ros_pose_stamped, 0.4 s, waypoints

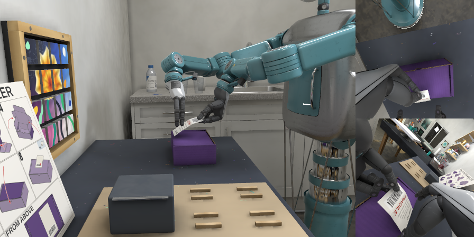R 598 -14 126, 0 0 -100, 13 99 0, 96, tips 15 -11 123, 21 105 124, 4 105 125. L 524 5 126, 89 32 -34, 24 32 92, 0, tips 14 -40 124, 17 -50 124, 6 -45 63. Base. Camera 782 998 322, -17 -97 -18, -98 18 -2
right_pose: {position: {x: 0.5983, y: -0.0138, z: 0.1261}, orientation: {x: -0.065, y: -0.998, z: 0.000, w: 0.000}}
right_gripper: {position: 0.0960}
right_thumb: {thumb_x: 0.0147, thumb_y: -0.0112, thumb_z: 0.1230}
right_index: {index_x: 0.0210, index_y: 0.1049, index_z: 0.1244}
right_middle: {middle_x: 0.0041, middle_y: 0.1053, middle_z: 0.1252}
left_pose: {position: {x: 0.5243, y: 0.0047, z: 0.1255}, orientation: {x: 0.395, y: 0.717, z: 0.430, w: 0.380}}
left_gripper: {position: 0.0000}
left_thumb: {thumb_x: 0.0144, thumb_y: -0.0400, thumb_z: 0.1236}
left_index: {index_x: 0.0169, index_y: -0.0498, index_z: 0.1244}
left_middle: {middle_x: 0.0064, middle_y: -0.0450, middle_z: 0.0630}
base: {forward: 0.0000, left: 0.0000, turn_left: 0.000}

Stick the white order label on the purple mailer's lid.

right_pose: {position: {x: 0.5982, y: -0.0137, z: 0.1261}, orientation: {x: -0.065, y: -0.998, z: 0.000, w: 0.000}}
right_gripper: {position: 0.0611}
right_thumb: {thumb_x: 0.0148, thumb_y: 0.0136, thumb_z: 0.1241}
right_index: {index_x: 0.0209, index_y: 0.0868, index_z: 0.1256}
right_middle: {middle_x: 0.0042, middle_y: 0.0857, middle_z: 0.1252}
left_pose: {position: {x: 0.5213, y: 0.0049, z: 0.1177}, orientation: {x: 0.412, y: 0.706, z: 0.429, w: 0.385}}
left_thumb: {thumb_x: 0.0198, thumb_y: -0.0509, thumb_z: 0.1200}
left_index: {index_x: 0.0186, index_y: -0.0399, index_z: 0.1202}
base: {forward: 0.0000, left: 0.0001, turn_left: 0.000}
